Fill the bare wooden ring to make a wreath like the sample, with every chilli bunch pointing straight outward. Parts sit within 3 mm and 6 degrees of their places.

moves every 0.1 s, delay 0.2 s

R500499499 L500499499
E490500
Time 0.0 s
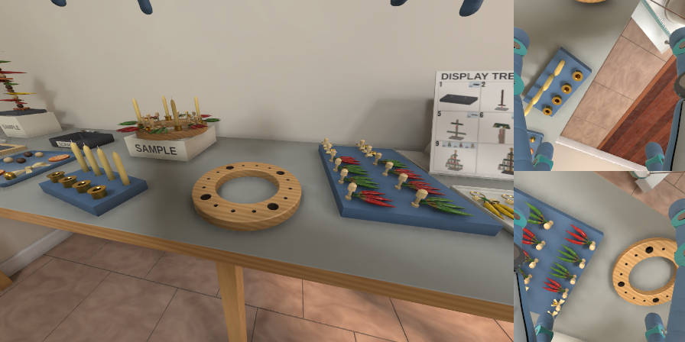C528 R550480295500600501412500548126t500427623i572500623m500572623r428500623e599439244 L450475317501600500588499453126t500573623i573500623m500427623r427500623e381435298 E528527

E466501
E433502
E402503
E381503
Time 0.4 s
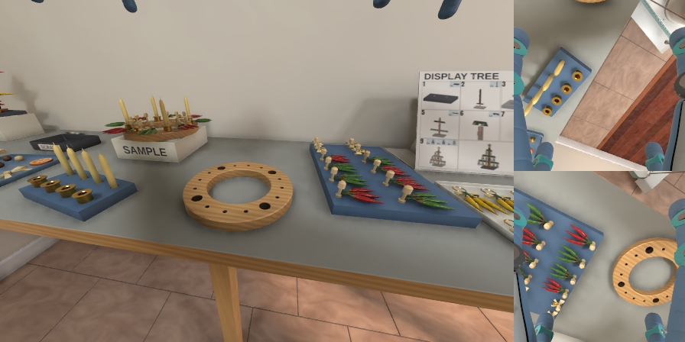C528 R541480301500600501407500537126t500427623i572500623m500572623r428500623e597439256 L439475311501600500593499463126t500573623i573500623m500427623r427500623e374435284 E521528

E377503
E390503
E419502
E453501
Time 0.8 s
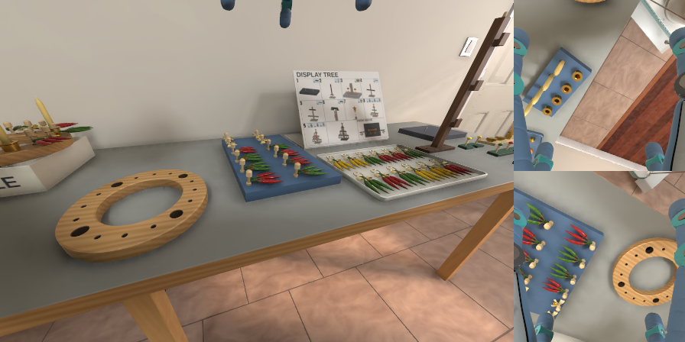C529 R495480312500600500402500483126t500427623i572500623m500572623r428500623e566439303 L403475267501600500598499518126t500573623i573500623m500427623r427500623e362435209 E489528

hold
hold
hold
hold
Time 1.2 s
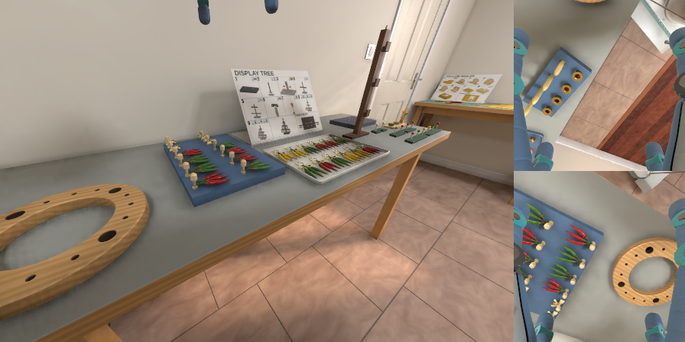C529 R486479311500600500404500472126t500427623i572500623m500572623r428500623e557439310 L399475256501600500596499529126t500573623i573500623m500427623r427500623e365435194 E483529

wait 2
E495500
E474500
E442500
E410500
E392500
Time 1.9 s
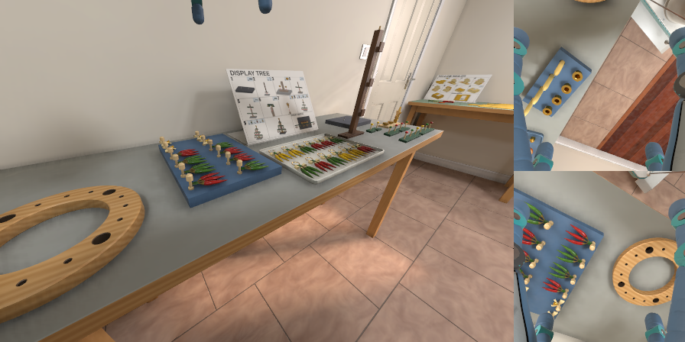C529 R478479309500600500407500463126t500427623i572500623m500572623r428500623e549439315 L397475246501600501592499538126t500573623i573500623m500427623r427500623e368435181 E477529

E394500
E416500
E449500
hold
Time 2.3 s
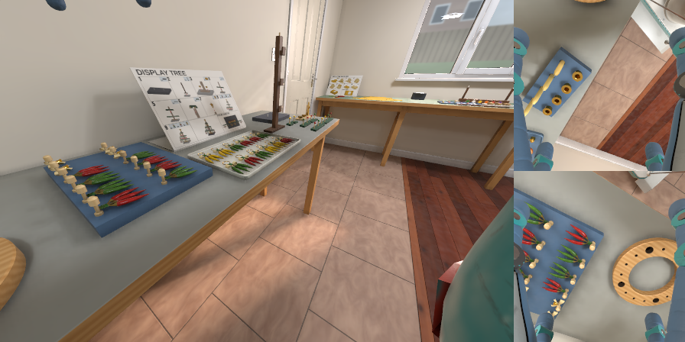C529 R447479295499600500429500430126t500427623i572500623m500572623r428500623e510439328 L397475205500600501570499571126t500573623i573500623m500427623r427500623e396435134 E455529

hold
hold
hold
hold
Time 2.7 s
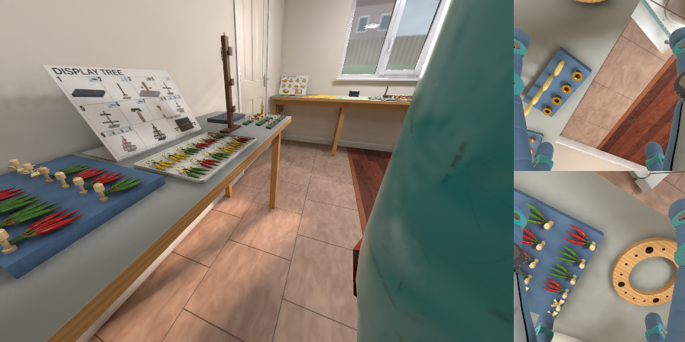C529 R439479288499600500438500421126t500427623i572500623m500572623r428500623e497439328 L400475193500600501561499579126t500573623i573500623m500427623r427500623e408435122 E447529

hold
B500500501
B500500506
B501500515
B501500525
R500498498 L501498498 B502501534
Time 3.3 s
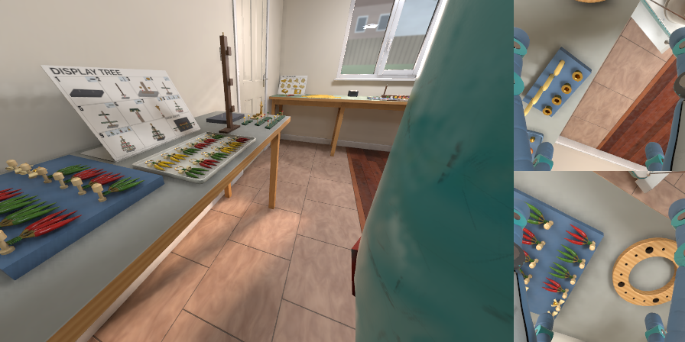C529 R439480288499600500438500421126t500427623i572500623m500572623r428500623e496439328 L400475193500600501561499579126t500573623i573500623m500427623r427500623e409435121 E447529

B502502542
L500499499 B502503549
B503505556
R500499499 L500499499 B504506561
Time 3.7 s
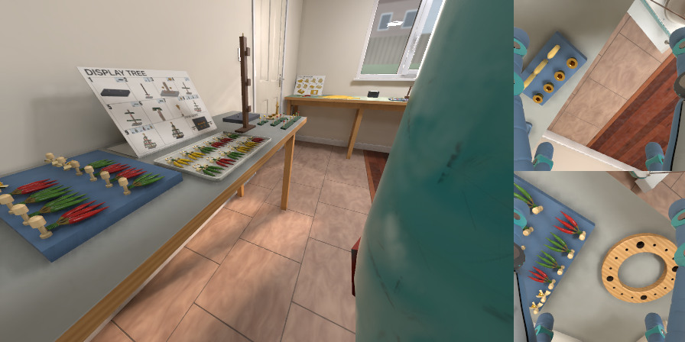C529 R438479287499600500439500421126t500427623i572500623m500572623r428500623e497439328 L400474192500600501561499579126t500573623i573500623m500427623r427500623e408435122 E447529

B504508564
B503510567
B503513571
L501499499 B504515573
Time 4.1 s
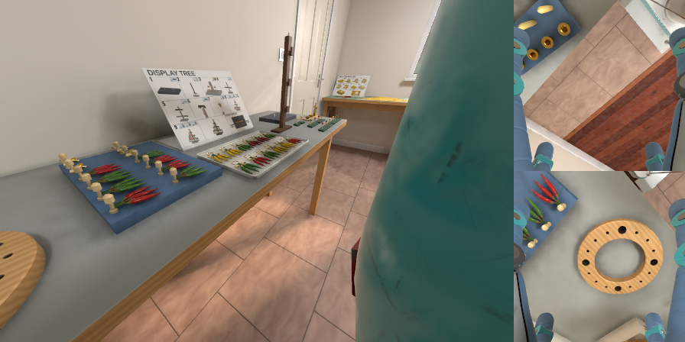C529 R438479287499600500439500421126t500427623i572500623m500572623r428500623e494439328 L400474192500600501561499579126t500573623i573500623m500427623r427500623e411435119 E447529

R500499499 B504518573
B505520571
B505523572
B505525569
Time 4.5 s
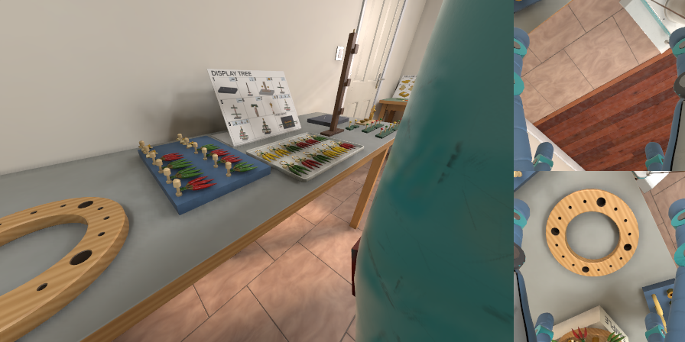C529 R438479287499600500438500421126t500427623i572500623m500572623r428500623e497439328 L400475192500600501561499579126t500573623i573500623m500427623r427500623e408435121 E447529

B506528566
B507530567
B509532558
B509534543
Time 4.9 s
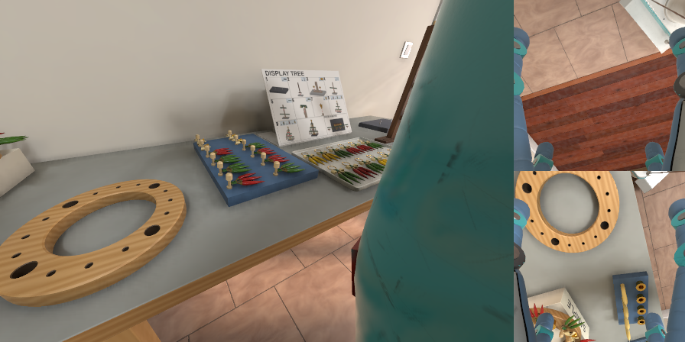C529 R438479287499600500439500421126t500427623i572500623m500572623r428500623e496439328 L401474192500600501561499579126t500573623i573500623m500427623r427500623e408435121 E447529

L500499502 B508535535
B506537526
B505539518
B504540515
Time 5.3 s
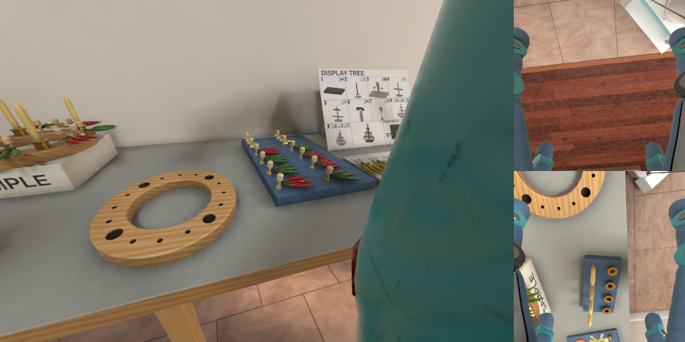C529 R438479287499600500438500421126t500427623i572500623m500572623r428500623e495439328 L400474192500600501561499579126t500573623i573500623m500427623r427500623e409435121 E447529

B504541509
L500498500 B503542501
hold
R502498500
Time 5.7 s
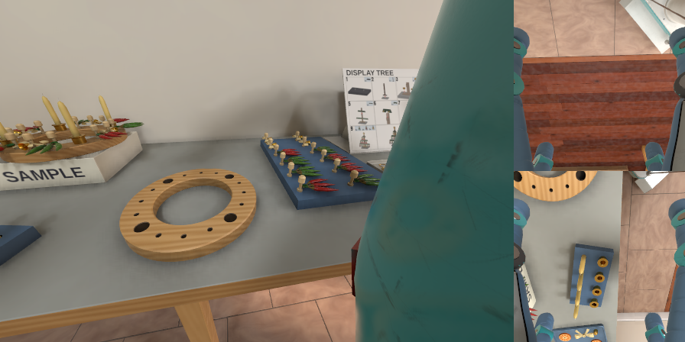C529 R438479287500600500438500421126t500427623i572500623m500572623r428500623e497439328 L400475192500600501561499579126t500573623i573500623m500427623r427500623e409435121 E447529

hold
hold
L501499499
hold
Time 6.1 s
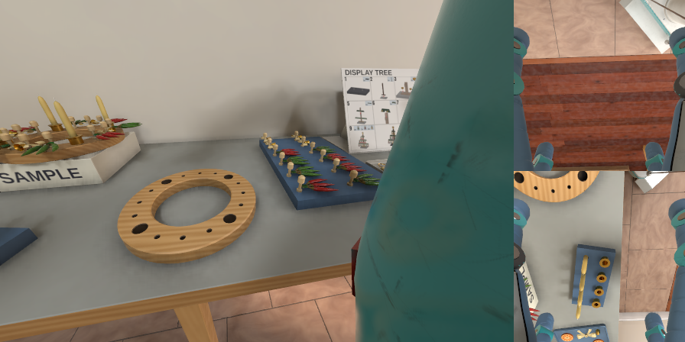C529 R439479287499600500438500421126t500427623i572500623m500572623r428500623e497438328 L400474192500600501561499579126t500573623i573500623m500427623r427500623e408435122 E447529

hold
hold
hold
hold
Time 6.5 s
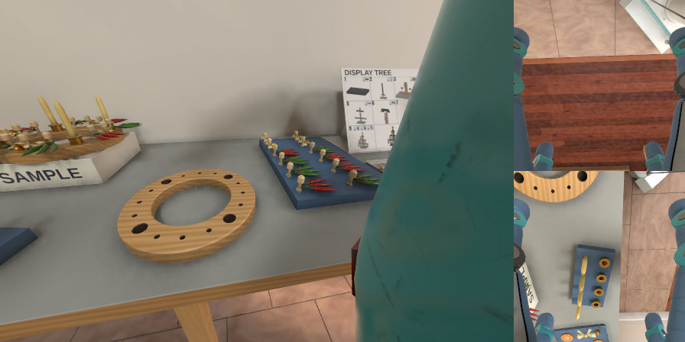C529 R438479287500600500438500421126t500427623i572500623m500572623r428500623e497439328 L400474192500600501561499579126t500573623i573500623m500427623r427500623e409435122 E447529

R506501506500504500500t500507500i494500500m500494500r506500500 B500500499
R512504514500509500500t500512500i488500500m500488500r512500500
R521509523500514500500t500511500i489500500m500489500r511500500
R528511533500520500500t500509499i490500499m500490499r510500499
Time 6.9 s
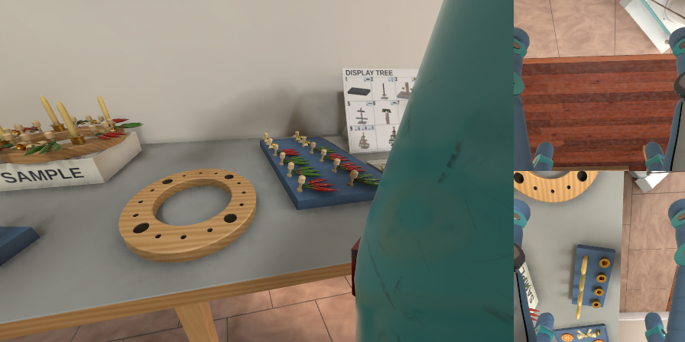C529 R441481290500600500434500425118t500434624i566500624m500566624r434500624e499439331 L400474192500600501561499579126t500573623i573500623m500427623r427500623e408435122 E447529

R533514540500524500500t500506500i490500500m500490500r510500500
R535515542500526500500t500505500i489500500m500489500r511500500e546504527
R537516543500527500500t500505500i488500500m500488500r512500500
R537515543500527500500t500506500i489500500m500489500r511500500
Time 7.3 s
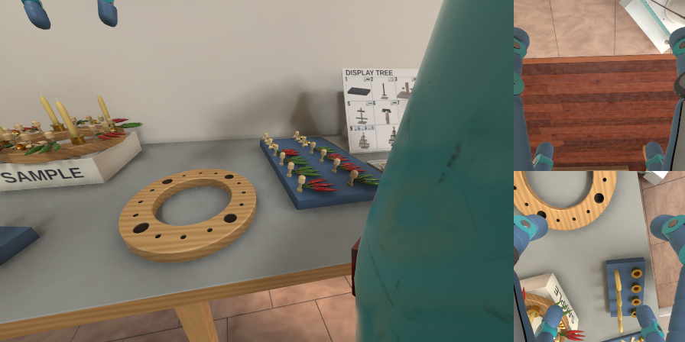C529 R454487306499600500412499452096t500444623i553500623m500553623r447500623e517442343 L400474192500600501561499579126t500573623i573500623m500427623r427500623e408435122 E447529

R536516543500526499500t500507500i489500500m500489500r511500500
R535516543500526499500t500508500i488500500m500488500r512500500
R536515543500527500500t500509500i488500500m500488500r512500500 L500499500
R537515543500527500500t500509500i488500500m500488500r512500500
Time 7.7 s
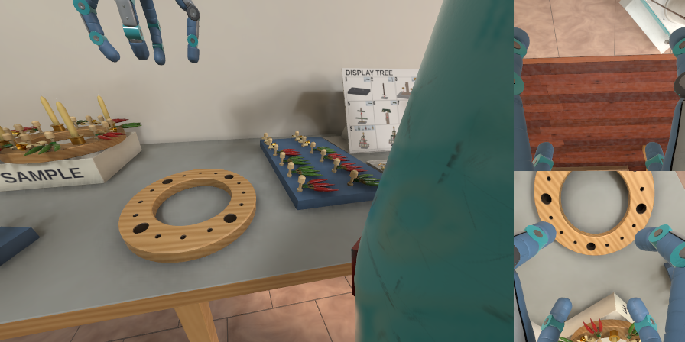C529 R470495325499600500400499491074t500452623i540500623m500540623r460500623e538445350 L400474192500600501561499579126t500573623i573500623m500427623r427500623e408435122 E447529

R536516543501526499500t500512500i494500500m500494500r506500500e544503500
R535516543501526499500t500512500i494500500m500494500r506500500
R535515543500527500500t500512500
R536516544500527500500t500506498i487500496m500487496r513500496
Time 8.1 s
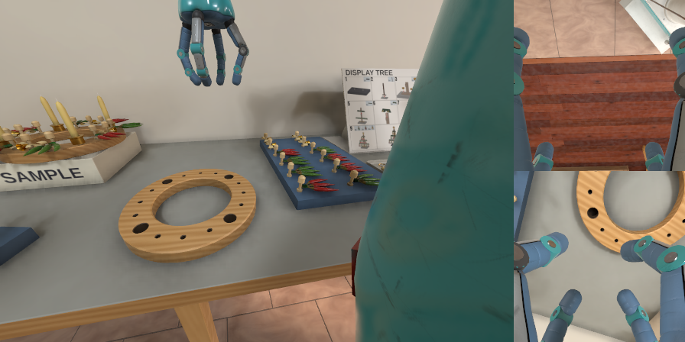C529 R484501342500600500403500526053t500463623i530500624m500530624r470500624e558447350 L400474193500600501561499579126t500573623i573500623m500427623r427500623e408435122 E447529

R536516543500526500500t500503500i499500500m500498500r501500500
R535516543500526500500t500502500i501500500m500501500r499500500 L501499499
R535516543501527500500
R536516543501527499500
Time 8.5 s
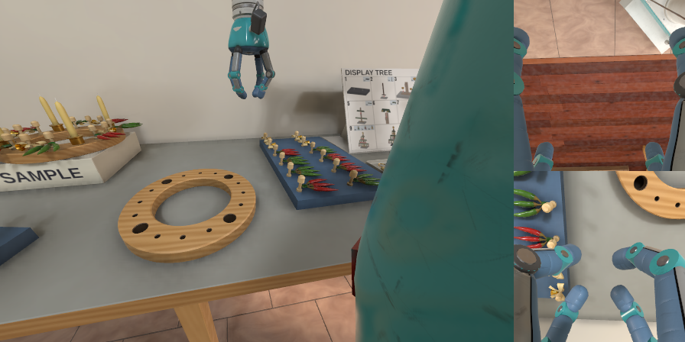C529 R500509361500600500422500562038t500472623i523500622m500523622r477500622e572450348 L400474193500600501561499579126t500573623i573500623m500427623r427500623e408435122 E447529

R536516543500526499500
R535516544500526500500
R535517543501527500500
R535518542501526500500
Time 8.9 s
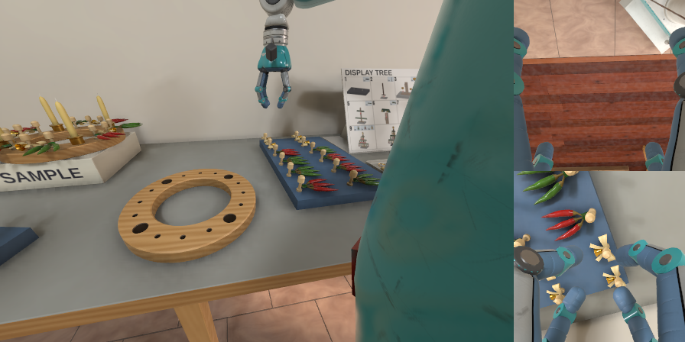C529 R515516380500600500453500588039t500473623i526500623m500526623r474500623e578452346 L400474192500600501561499579126t500573623i573500623m500427623r427500623e408435122 E447529

R534519540500525500500e496504503
R531520538500523500500
R525520531501518500500
R519520522501514499500
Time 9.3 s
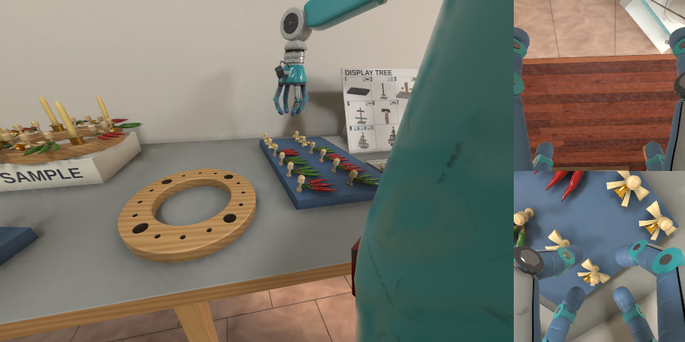C529 R530525398500600499490501599040t500473623i526500623m500526623r474500623e577455347 L400474192500600501561499579126t500573623i573500623m500427623r427500623e408435122 E447529

R511516513501509500500
R506513507500504500500
R503507502500501500500
hold
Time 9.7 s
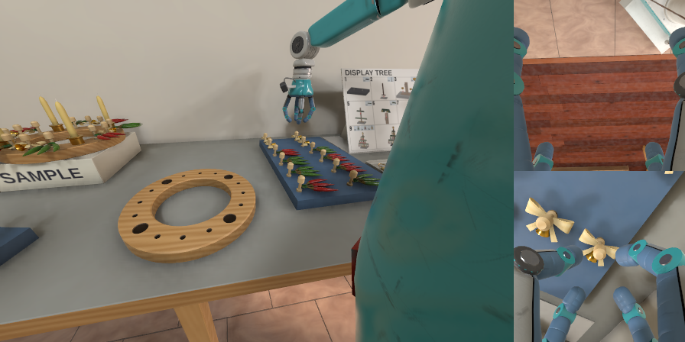C529 R538534407500600500509500600040t500473623i526500623m500526623r474500623e574459349 L400475192500600501561499579126t500573623i573500623m500427623r427500623e408435122 E447529

hold
hold
hold
R500498500
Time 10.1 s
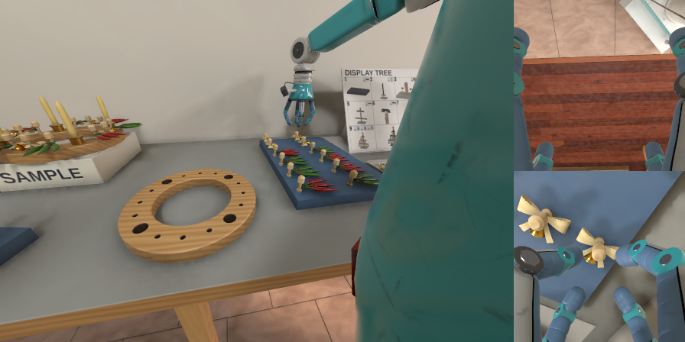C529 R538535407500600500509500600040t500473623i526500623m500526623r474500623e574459349 L400475192500600501561499579126t500573623i573500623m500427623r427500623e408435122 E447529

R500497500
hold
hold
hold
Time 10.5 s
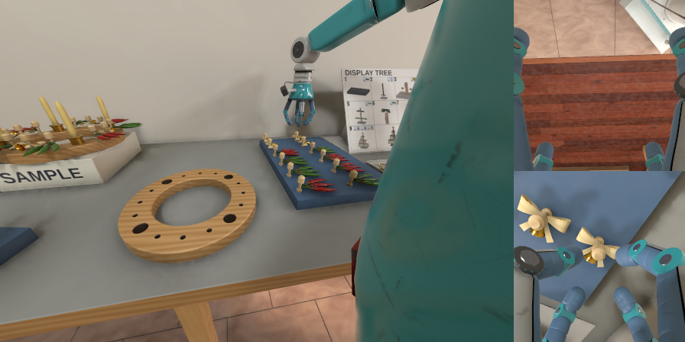C529 R538534407500600500509500600040t500473623i526500623m500526623r474500623e574459349 L400475192500600501561499579126t500573623i573500623m500427623r427500623e408435122 E447529

R500508498t500505500i496500500m500496500r504500500
R499516497
R500518497t500505500i496500500m500496500r504500500
R500514499t500505500i496500500m500495500r504500500
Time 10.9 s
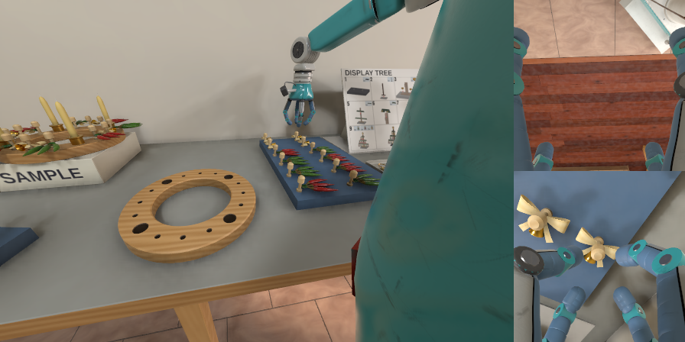C529 R538537407500600500509500600036t500476623i525500623m500525623r475500623e574460349 L400475192500600501561499579126t500573623i573500623m500427623r427500623e408435122 E447529

R500510499t500505500i496500500r504500500
R501506499t500505500i496500500m500495500r504500500
R501503500t500505500i495500500m500495500r505500500
Rt500505500i495500500m500495500r505500500
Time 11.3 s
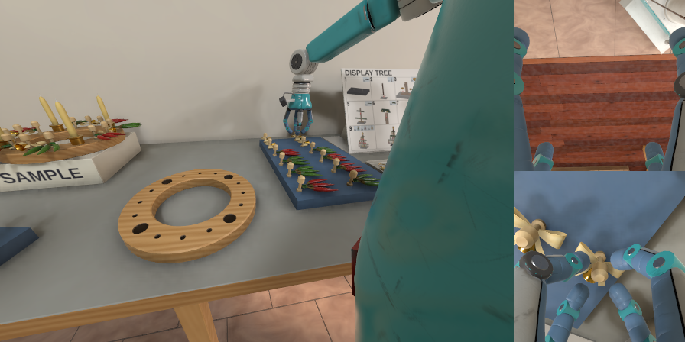C529 R537543407500600500509500600024t500482623i520500623m500520623r480500623e573462350 L400475192500600501561499579126t500573623i573500623m500427623r427500623e408435122 E447529

Rt500505500i495500500m500495500r505500500
Rt500505500i495500500m500495500r505500500
Rt500505500i495500500m500495500r505500500
Rt500500499i495500500m500499500r505500500
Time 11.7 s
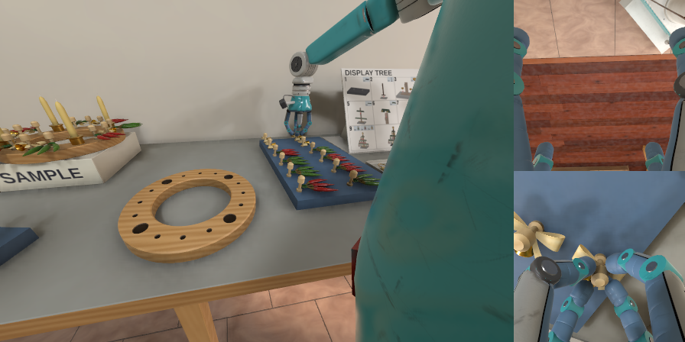C529 R537543407500600500509500600013t500488623i515500623m500515623r485500623e573462350 L400475192500600501561499579126t500573623i573500623m500427623r427500623e408435122 E447529

Rt500499500i495500500r505500500
Rt500505498i496500498m500493497r505500498
R500495499t500510496i489500493m500486493r511500493
R500477500t500514493i482500488m500481489r518500488
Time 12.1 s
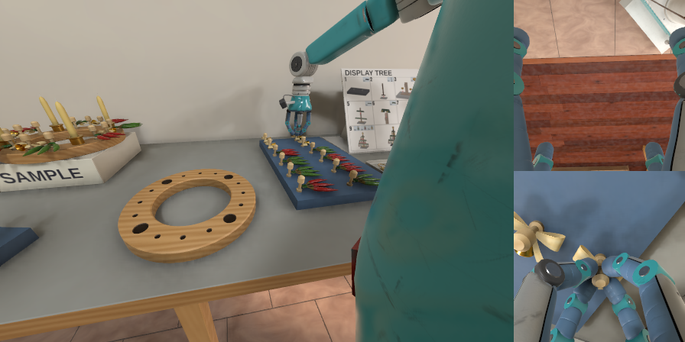C529 R537543407500600500509500600011t500489623i512500624m500514624r488500624e573462350 L400475192500600501561499579126t500573623i573500623m500427623r427500623e408435122 E447529

R499459498t500513492m500480488r518500488
R493458486m500481489
R486468471r517500490
R479480458
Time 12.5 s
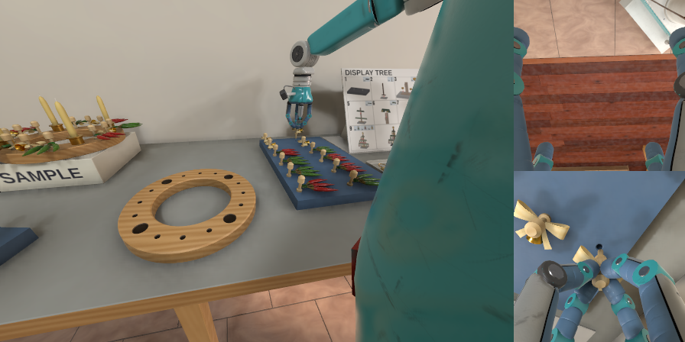C529 R536530404500600500509500600008t500491623i511500623m500512623r489500623e576457348 L400475192500600501561499579126t500573623i573500623m500427623r427500623e408435122 E447529

R474489450
R472494446500501500500
R472497445
R472499445
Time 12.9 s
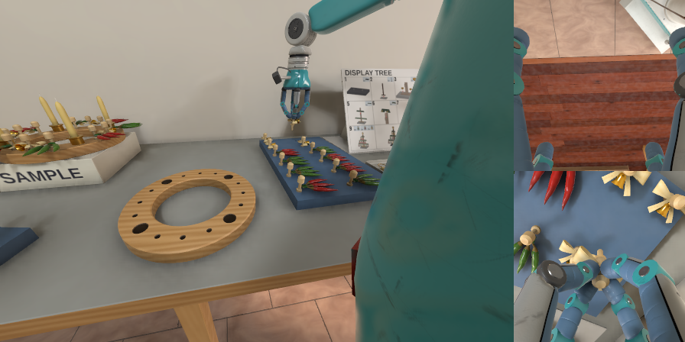C529 R527525387500600501509499600008t500491623i511500623m500512623r489500623e582452344 L400475192500600501561499579126t500573623i573500623m500427623r427500623e408435122 E447529

R472499446
R472499446e488498505
R472500445e482497507
R472500445500501500500e477501510
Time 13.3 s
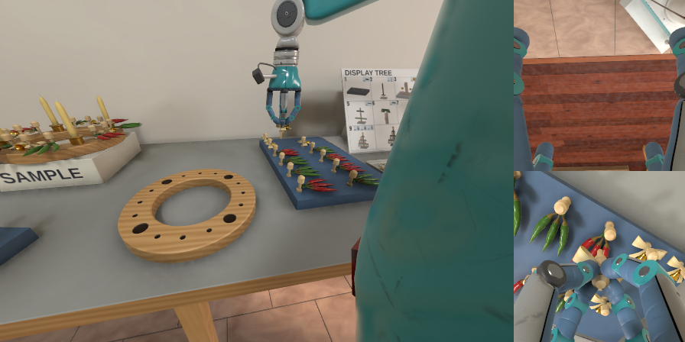C529 R512525360500600501509499600008t500491623i511500623m500512623r489500623e580451345 L400475192500600501561499579126t500573623i573500623m500427623r427500623e408435122 E447529

R473501446e472505512
R474503449e466505512
R475506453
R480508460
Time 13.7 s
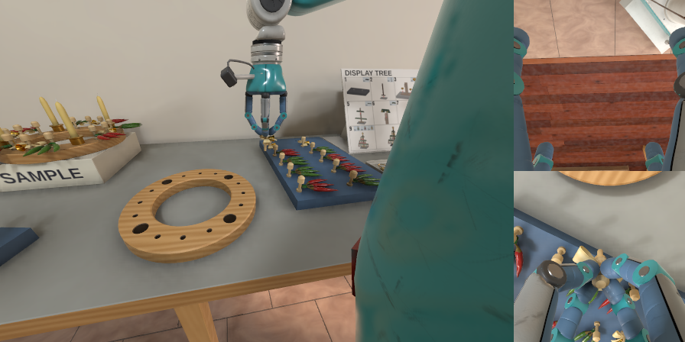C529 R501526340501600501510499600008t500491623i511500623m500512623r489500623e568453349 L400475192500600501561499579126t500573623i573500623m500427623r427500623e408435122 E447529

R485511469t500513492i484501490m500480488r516501490
R491512481500501500500
R496511490
R499506496
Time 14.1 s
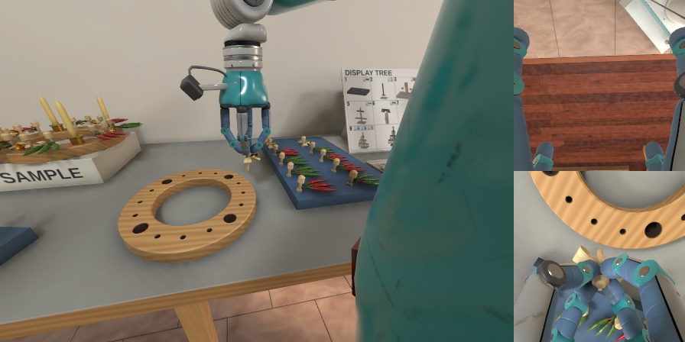C529 R493531324501600501510499599008t500491623i511500623m500512623r489500623e555456353 L400474192500600501561499579126t500573623i573500623m500427623r427500623e408435122 E447529

hold
hold
hold
R500508499499500500500i484501491r516501491
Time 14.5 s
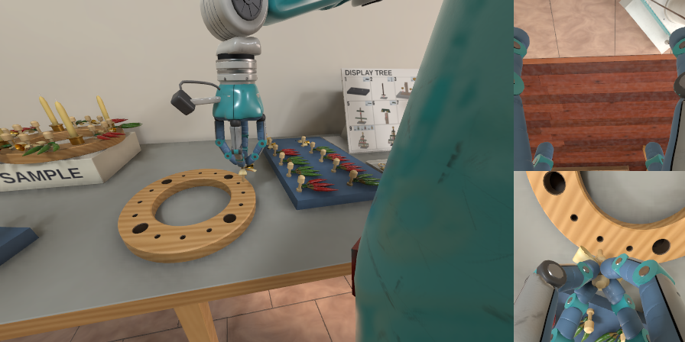C529 R492533323501600501511499599008t500491623i511500623m500512623r489500623e553457353 L400474192500600501561499579126t500573623i573500623m500427623r427500623e408435122 E447529

R500517499499501501500
R500516499
R500510499
R500508499
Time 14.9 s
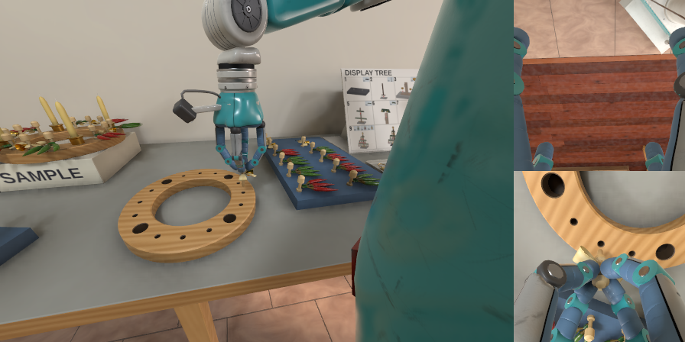C529 R492538323500600500512500599008t500491623i511500623m500512623r489500623e553460354 L400475192500600501561499579126t500573623i573500623m500427623r427500623e408435122 E447529

R501509499i484501491r516501491
R501508500i484501491r516501491
R501506500i484501491r516501491
Rt500514492i484501491r516501491
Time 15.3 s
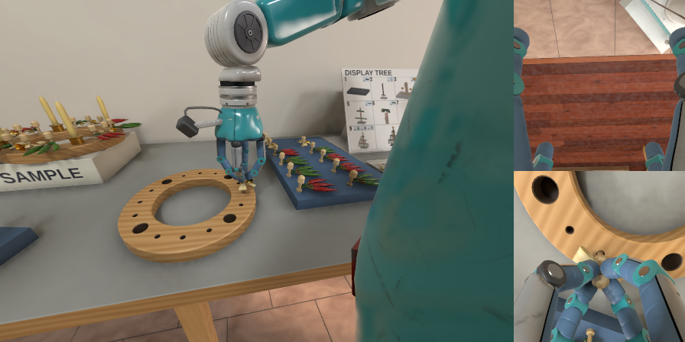C529 R492542322500600500512500599008t500491623i511500623m500512623r489500623e552463354 L400474192500600501561499579126t500573623i573500623m500427623r427500623e408435122 E447529

Ri484501491r516501491
Ri484502491r516502491
Ri485502491r516502491
Rt500511494i488501493m500485491r512501493
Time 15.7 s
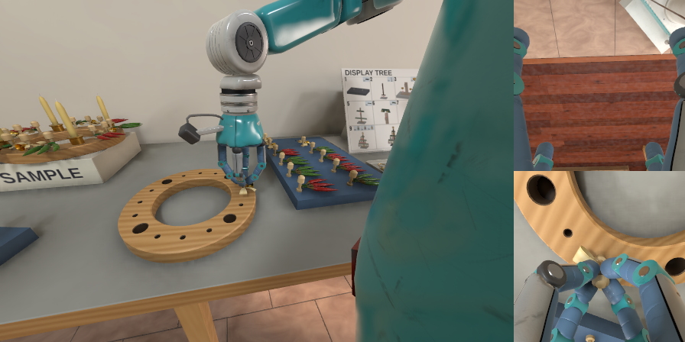C529 R492543323500600500512500599008t500491623i511500623m500512623r489500623e551463354 L400475192500600501561499579126t500573623i573500623m500427623r427500623e408435122 E447529

R500499500t500504498i496500498m500494497r504500498
Rt500499500i501500500m500501500r499500500
Rt500498500i502500500m500502500r498500500
Rt500497500i503500500m500503500r497500500
Rt500496500i504500500m500504500r496500500
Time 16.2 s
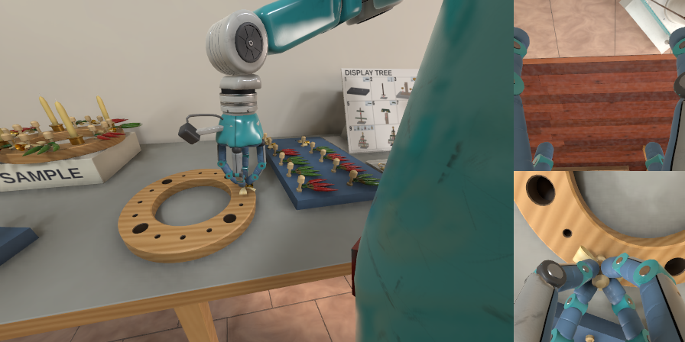C529 R492543323500600500512500599011t500489623i512500623m500514623r487500623e551463354 L400475192500600501561499579126t500573623i573500623m500427623r427500623e408435122 E447529

Rt500488500i511500500m500511500r489500500
Rt500486500i512500500m500511500r488500500
hold
hold
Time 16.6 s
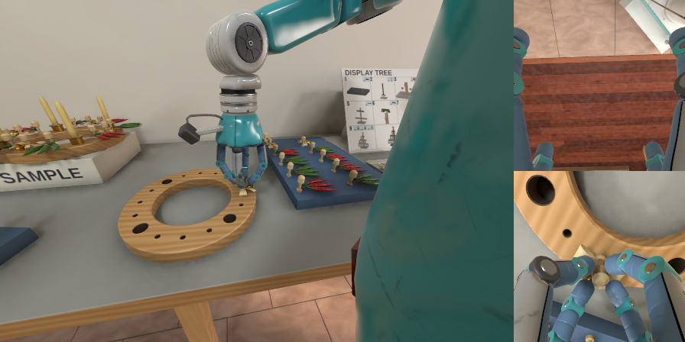C529 R492543323500600500512500599026t500481623i519500623m500520623r481500623e551463354 L400475192500600501561499579126t500573623i573500623m500427623r427500623e408435122 E447529

hold
hold
Ri501500500
hold
R501495499
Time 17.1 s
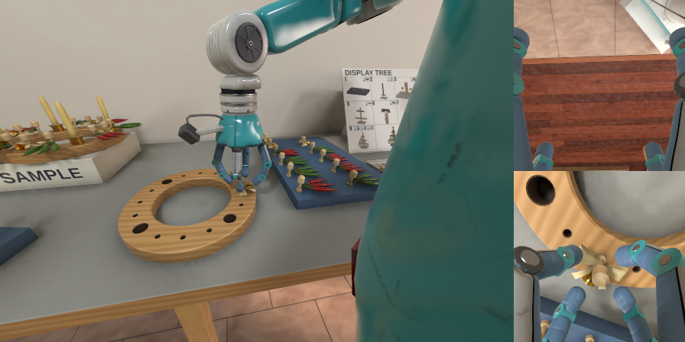C529 R492543323500600500512500599040t500473623i527500623m500527623r474500623e551463354 L400475192500600501561499579126t500573623i573500623m500427623r427500623e408435122 E447529

R501480499
R501466502
R504465515
R508472529
R512482544500499500500
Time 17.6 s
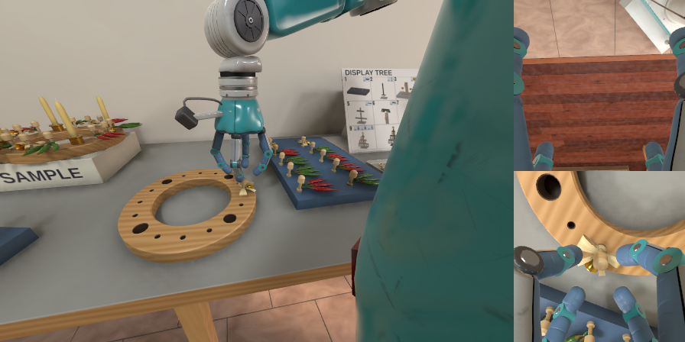C529 R493532325500600500512500599040t500473623i527500623m500527623r474500623e556457353 L400475192500600501561499579126t500573623i573500623m500427623r427500623e408435122 E447529

R515491553e528491492
R517497556
R517499557500499500500
R517502557
